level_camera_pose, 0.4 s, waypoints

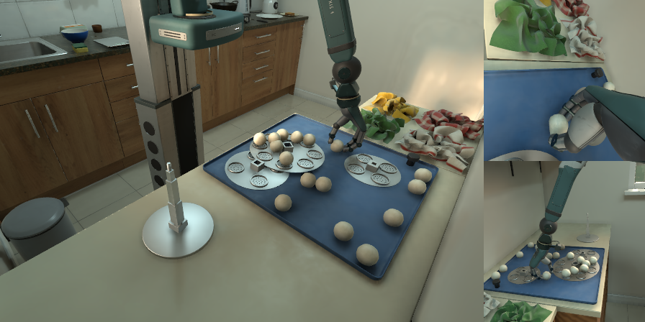R 331 462 745, -36 93 -3, 92 34 -19, 36, tips 15 18 124, 21 70 125, 4 69 125. Base. Camera 494, 2 59 81, 100 -3 0
R583615436464593497592534481036t500500500i500500500m500500500 B500500500

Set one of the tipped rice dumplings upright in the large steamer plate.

R583615436464593497592534481021t500505500i500499500m499499500
